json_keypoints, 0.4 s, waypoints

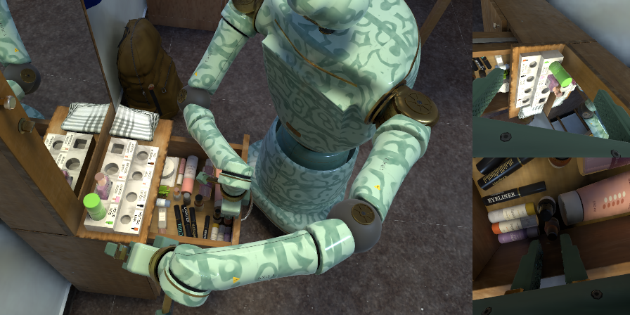R 452 53 87, 1 -1 -100, -73 -68 0, 23. L 740 97 359, 14 -60 -78, 59 -58 56, 110. Base. Camera 801 358 1133, -39 -35 -85, -75 65 8
{"right": {"points": [451.4, 53.8, 206.6, 467.9, 67.1, 86.5, 436.5, 38.0, 86.6]}, "left": {"points": [722.9, 169.1, 452.6, 778.5, 58.9, 394.6, 701.9, 134.4, 322.5]}, "base": [0.0, 0.0, 0.000]}

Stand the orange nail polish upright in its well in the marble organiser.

{"right": {"points": [450.5, 53.4, 165.2, 466.9, 66.8, 45.2, 435.5, 37.7, 45.3]}, "left": {"points": [723.3, 169.2, 452.2, 778.9, 58.8, 394.4, 702.0, 134.6, 322.0]}, "base": [0.0, 0.1, 0.000]}
